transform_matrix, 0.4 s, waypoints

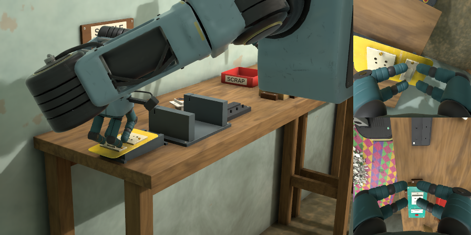R 395 -431 143, 0 0 -100, 100 0 0, 14, tips 19 -15 109, 19 15 109, -19 15 109, -19 -15 110. L 438 155 33, 12 -2 -99, -35 94 -6, 13, tips 19 14 109, 19 -15 110, -19 -14 109, -19 15 109. Base. Camera -313 898 434, 59 -75 -31, -79 -62 0
right matrix: -0.001 1.000 0.001 0.395 1.000 0.001 -0.003 -0.431 -0.003 0.001 -1.000 0.143; gripper: 0.014; thumb: 0.019 -0.015 0.109; index: 0.019 0.015 0.109; middle: -0.019 0.015 0.109; ring: -0.019 -0.015 0.110
left matrix: -0.931 -0.346 0.115 0.438 -0.351 0.936 -0.021 0.155 -0.101 -0.060 -0.993 0.033; gripper: 0.013; thumb: 0.019 0.014 0.109; index: 0.019 -0.015 0.110; middle: -0.019 -0.014 0.109; ring: -0.019 0.015 0.109
base: 0.000 0.000 0.000

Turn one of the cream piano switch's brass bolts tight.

right matrix: -0.003 1.000 0.001 0.396 1.000 0.003 0.000 -0.431 0.000 0.001 -1.000 0.143; gripper: 0.013; middle: -0.019 0.016 0.109
left matrix: -0.930 -0.347 0.121 0.438 -0.352 0.936 -0.027 0.155 -0.104 -0.068 -0.992 0.027; index: 0.019 -0.015 0.109; middle: -0.019 -0.014 0.108; ring: -0.019 0.014 0.109
base: -0.001 0.000 0.000
